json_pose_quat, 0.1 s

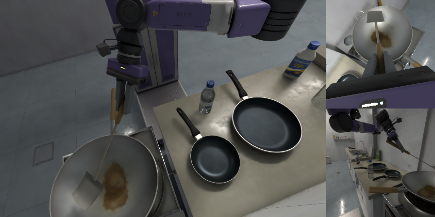R 653 -282 1124, 40 -43 -81, -74 -68 0, 19. Camera 971 -221 1525, -55 11 -83, 33 94 -9
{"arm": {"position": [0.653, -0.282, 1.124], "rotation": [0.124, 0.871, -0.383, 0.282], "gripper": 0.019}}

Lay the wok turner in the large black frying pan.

{"arm": {"position": [0.674, -0.235, 1.130], "rotation": [0.122, 0.873, -0.379, 0.283], "gripper": 0.000}}
